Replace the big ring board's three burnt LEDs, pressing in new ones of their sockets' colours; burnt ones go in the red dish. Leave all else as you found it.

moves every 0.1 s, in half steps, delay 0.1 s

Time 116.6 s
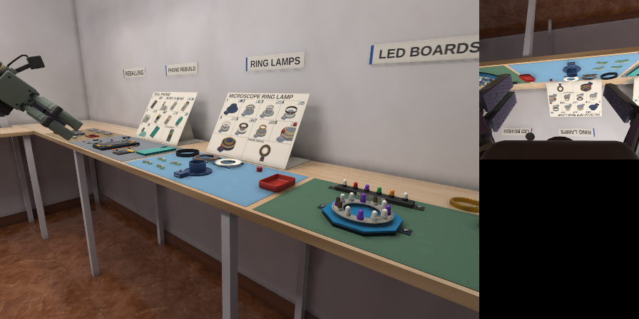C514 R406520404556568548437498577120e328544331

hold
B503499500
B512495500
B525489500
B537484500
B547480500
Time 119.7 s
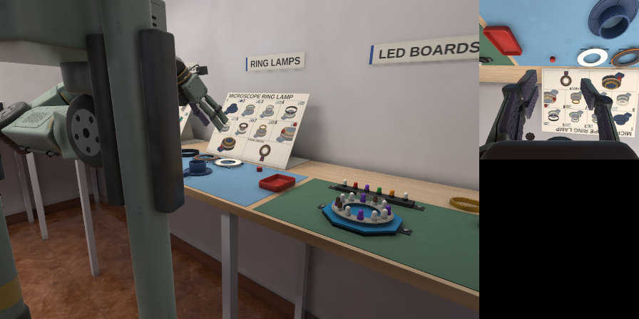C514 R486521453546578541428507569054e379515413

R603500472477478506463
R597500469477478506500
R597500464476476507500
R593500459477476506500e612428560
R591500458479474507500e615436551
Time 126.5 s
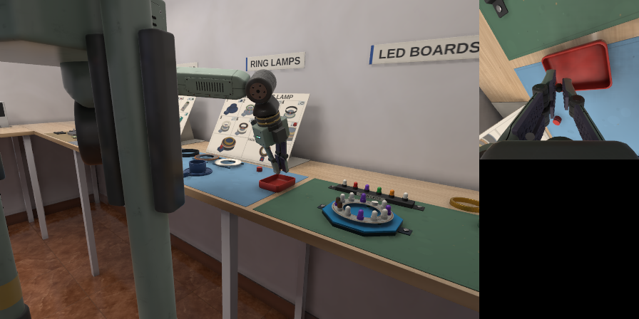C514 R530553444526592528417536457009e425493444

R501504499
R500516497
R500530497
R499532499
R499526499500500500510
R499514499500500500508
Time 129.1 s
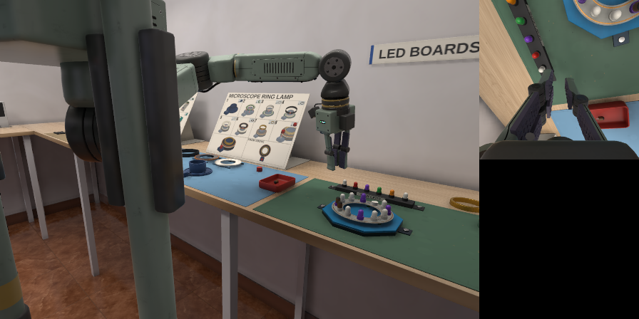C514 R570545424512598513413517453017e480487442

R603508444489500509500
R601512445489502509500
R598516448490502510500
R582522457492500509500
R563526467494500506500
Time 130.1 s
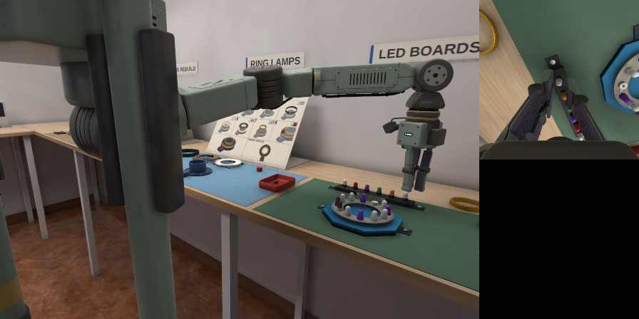C514 R604553406500600500412500453017e515497423

hold
hold
hold
R497512500
R496524501
R497524503
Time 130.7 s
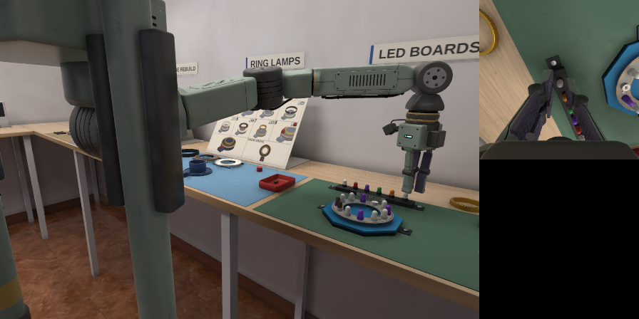C514 R604555406500600500412500453017e515498424

R499514501500500500483
R500506500
R500504500
hold
hold
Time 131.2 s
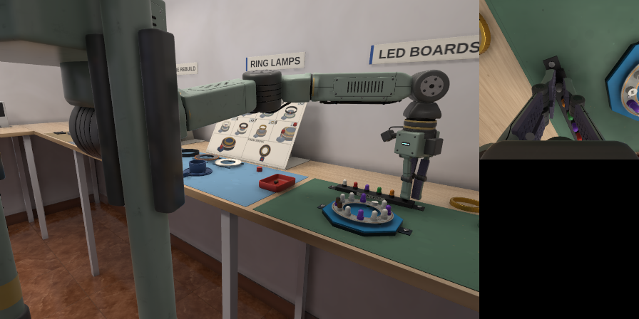C514 R604558407500600500412500453010e515499424

hold
hold
R500490500
R500476500
R494458497
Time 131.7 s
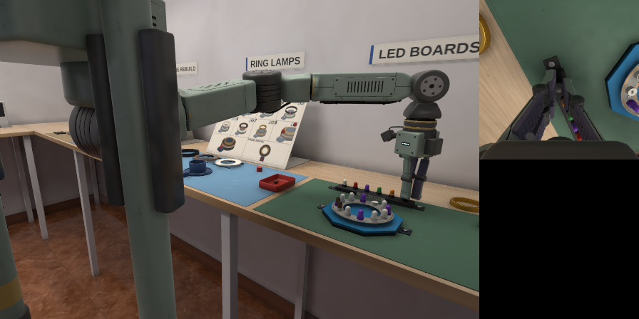C514 R604556407500600500412500453009e515498424

R484448493
R456452479
R426464467
R408484460
R405502460
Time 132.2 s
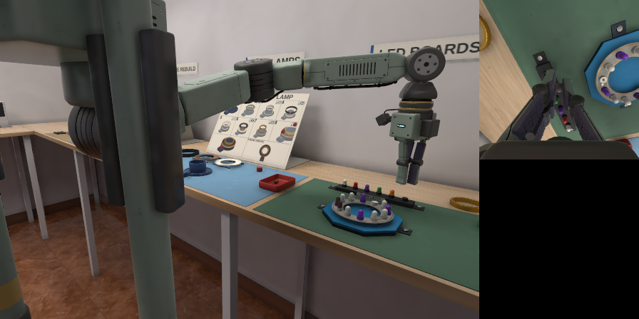C514 R593546402501600501412502453009e505490430

R425520466e457506533
R447530477
R474532489
R493526496
R500520500
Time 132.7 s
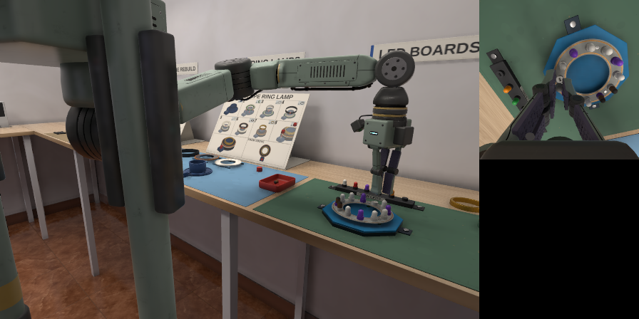C514 R579551395501600500412501453009e498492435

R500514500
hold
hold
hold
R500504500
R500508500
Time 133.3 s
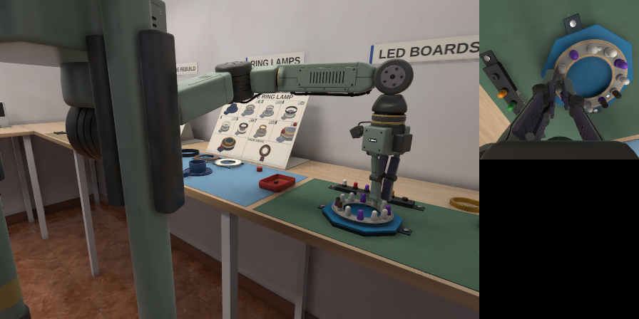C514 R579554395500600500412500453009e498493436

R500512500
R500512500
R500512500
R500514500
hold
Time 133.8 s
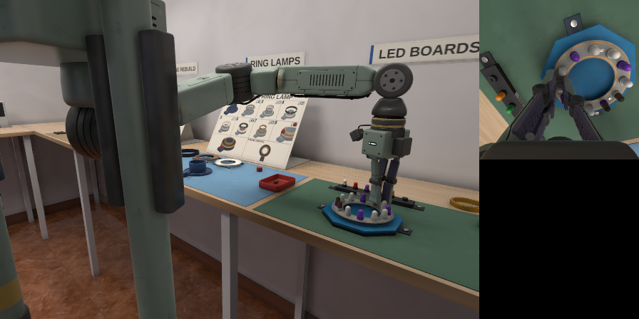C514 R579555395501600500412501453009e498494436

hold
R499506501
R499498501
hold
hold
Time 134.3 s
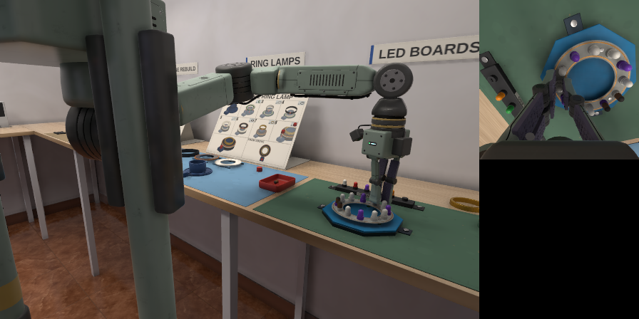C514 R579555395500600500412500453009e498494436

R500498500500500500510
R500498500500500500508
R500498500
hold
R500498500
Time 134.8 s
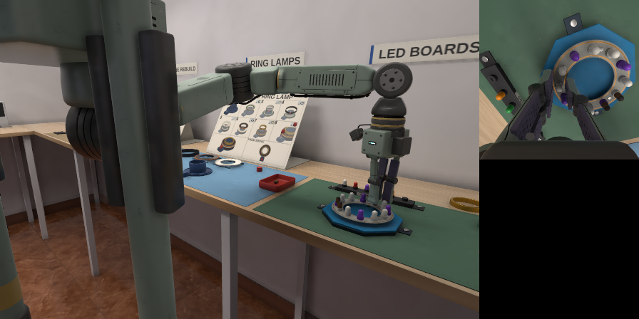C514 R579555395501600500412500453017e498494436

R500486500
R500474500500504500500
R493470499500524500500
R487474499501552501500
R483480497501580501500
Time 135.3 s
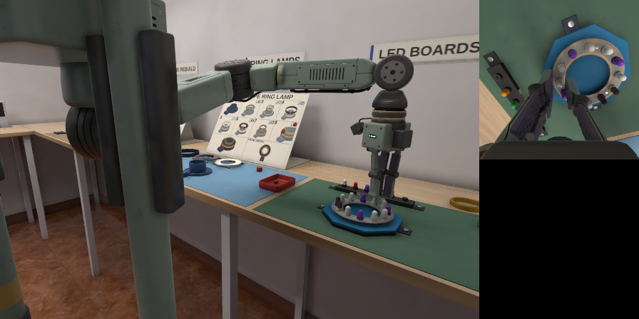C514 R578550395500600500407500463017e497492436

R479484496500598500500
R476490496500604500500e486520514
R476492496500608500500
R477496495499606501500
R476498496500606500500
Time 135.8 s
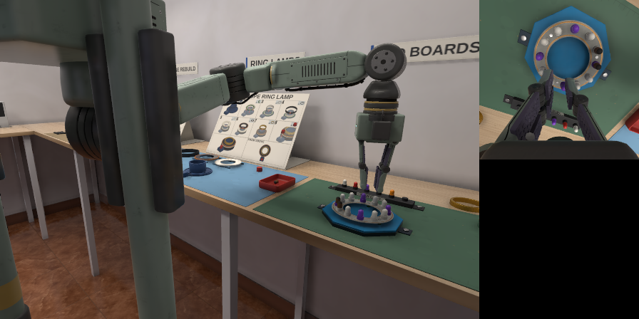C514 R572547394500600500412500548017e494495438

R476498496500608500500
R474498495501610501500
R477498495501606501500
R476500496500608500500e492524509
R476502496499606501500e483500509
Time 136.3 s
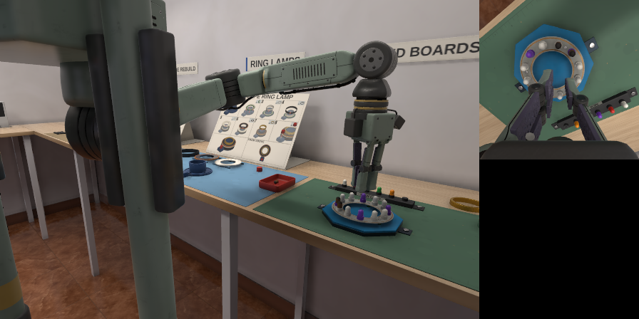C514 R566546392500600501490499599017e491500441

R476502496500608500500e482490507
R476502496500606500500
R476504496500608500500
R477506497500606500500e485504507
R476508496500606500500e484492504
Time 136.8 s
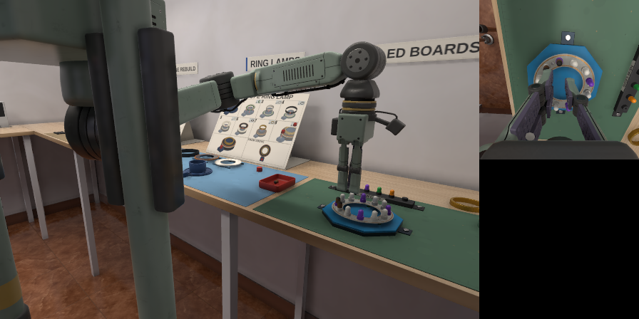C514 R560547391501600500576499565017e486500443

R479510496500588500500e487500504
R483512497499572501500e493512504
R490512499499550501500
R493510499500532500500
R496510499500516500500
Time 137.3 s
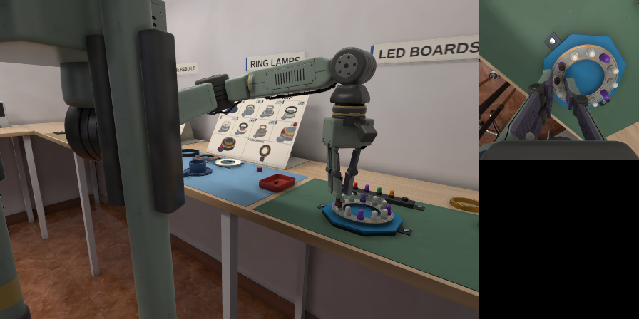C514 R556550390500600500600500505017e484502444

R500508500
R501506501
hold
hold
hold
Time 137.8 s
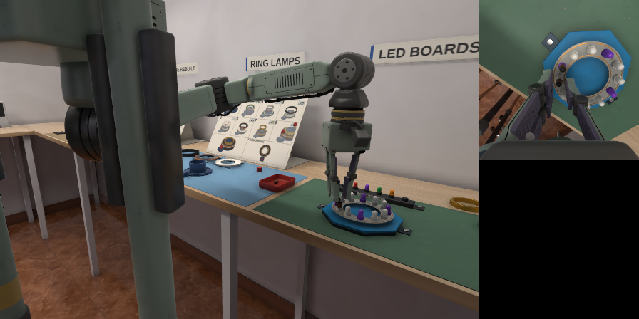C514 R555551390500600500600500501017e484503444

R500512500
R500522500
R500522500
R499514499500500500483
R499508499
R500504500
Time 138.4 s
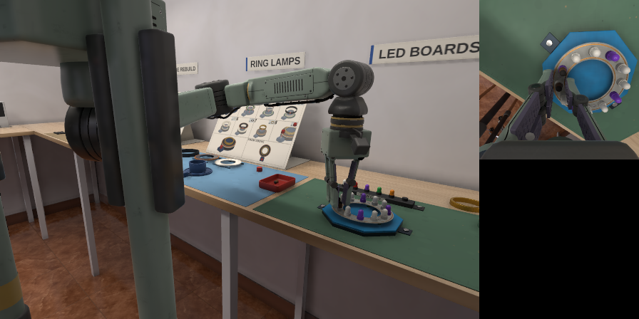C514 R555555390500600500600500501014e484505444

hold
hold
R500490500
R500476503
R493460513503500497500
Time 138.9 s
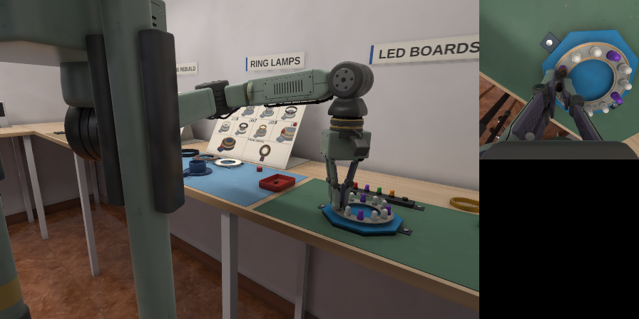C514 R555554390500600500600500501009e484503444

R485454527504500496500
R471458555508500491500
R458468580514500489500
R450482594517500486500
R447490597517500486500
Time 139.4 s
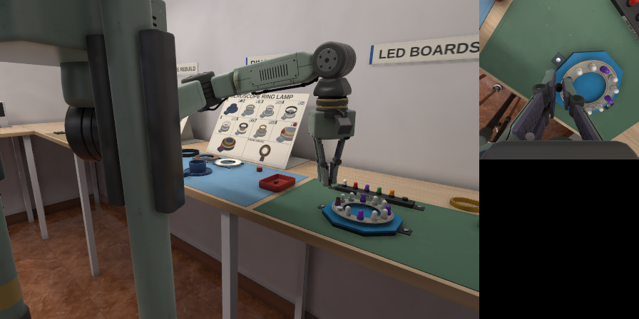C514 R548544403508599508600492501009e466499448

R450498594517500486500e390516515
R449504598517500486500e388524508
R450512597515500484500
R453518591514500486500
R458526577513500487500
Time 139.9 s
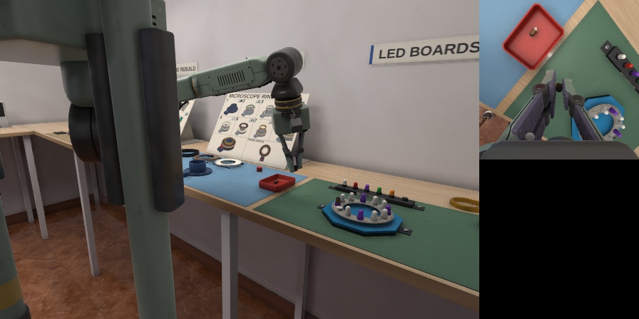C514 R534545428521595521598479498009e437505449

R470530557511500491500
R482530533507500496500
R493526516
R499516504
hold
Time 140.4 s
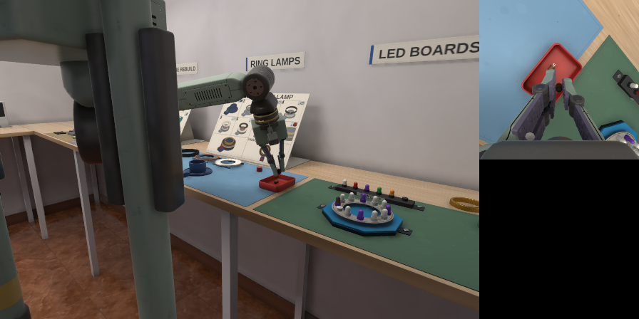C514 R528552438526593527596474497009e427511447

hold
hold
R500516500
R500532500
R500534500
R500522500501500499510
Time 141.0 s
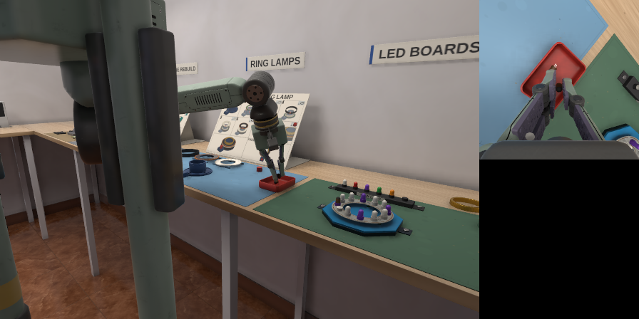C514 R528557438526593527597474497009e426513446

R499514499501500499508
hold
R500502500
hold
hold
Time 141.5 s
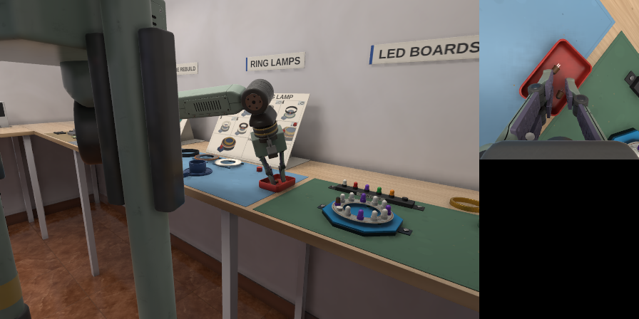C514 R528559438527592528596473496017e426514446

hold
hold
R500490500
R500476500e504494504
R506458500499500501500
R518448498496500504500
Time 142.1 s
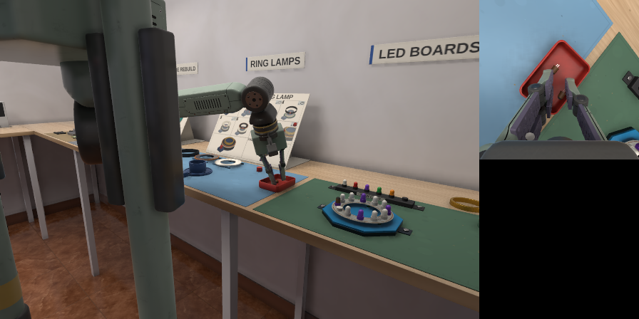C514 R528556438526592528596474497017e427512447

R547450495492500509500
R575458492487500513500
R593472490485500516500
R597484489485500516500
R600494489485500516500e626490494
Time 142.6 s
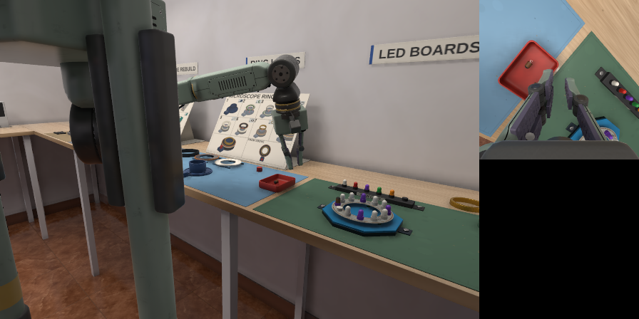C514 R545545437517597518599483499017e452503450

R600502489483500517500
R596512490483500514500
R590518490485500513500
R572526492489500511500
R552528495493500507500
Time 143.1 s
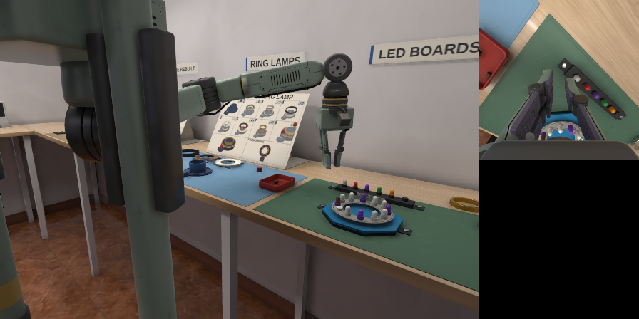C514 R570547435503600502600497500017e482503445

R528528500497500503500
R513522501
R503518500
R500512500
hold
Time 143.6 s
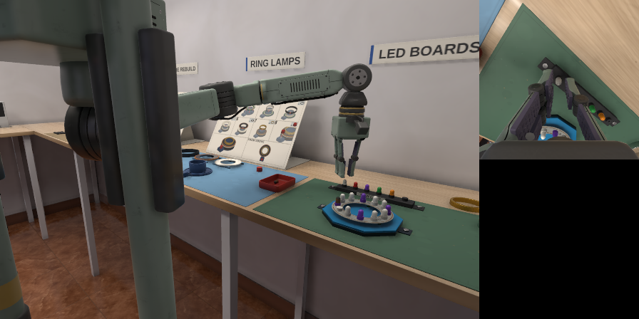C514 R575553434500600500600500500017e486506444

hold
hold
R499512501
R499522501
R499522501
R500514500500500500483
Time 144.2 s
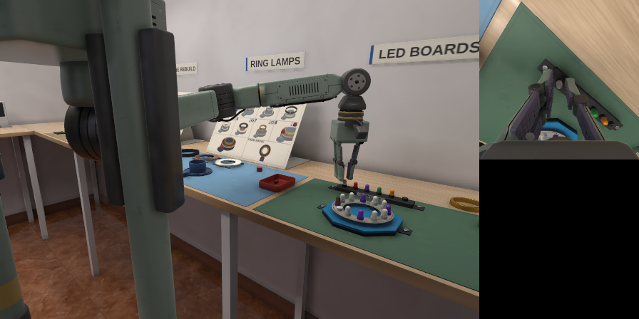C514 R575556435500600500600500500017e486507444

R500508500
hold
R500502500
hold
hold
